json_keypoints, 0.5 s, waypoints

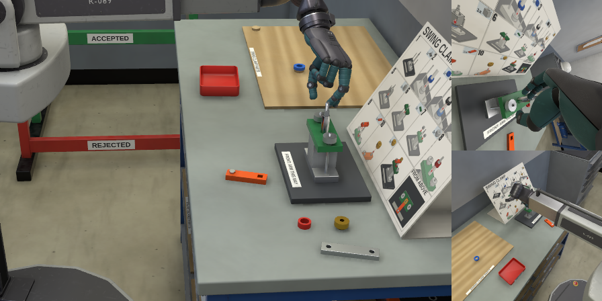R 711 -32 1017, -21 -28 -94, 71 -70 5, 35, tips 15 23 121, 24 73 122, 6 73 123, -9 31 78, -18 33 70. Camera 589 -1377 1661, -5 86 -50, 100 7 3
{"arm": {"points": [736.1, 1.5, 1129.7, 691.6, -12.8, 1015.8, 730.8, -51.5, 1018.7], "thumb": [14.8, 22.5, 121.5], "index": [23.6, 72.6, 122.4], "middle": [6.3, 72.7, 122.6], "ring": [-8.9, 31.1, 78.2], "little": [-18.3, 32.5, 70.0]}}

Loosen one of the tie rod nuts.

{"arm": {"points": [736.4, 0.2, 1119.5, 691.7, -13.5, 1005.5, 731.4, -52.5, 1008.2], "thumb": [14.8, 21.6, 121.4], "ring": [-9.0, 30.8, 77.5], "little": [-18.0, 32.9, 70.8]}}
